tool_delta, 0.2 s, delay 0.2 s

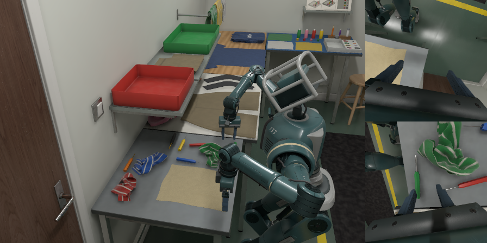R 224 1005 1526, 0 100 -1, -100 0 4, 50. L 148 914 967, 0 100 0, -22 0 -97, 110. Base. Camera 1095, -1 51 86, 100 3 0

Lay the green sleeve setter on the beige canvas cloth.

R488471508500500521500 L500500500 B500500500
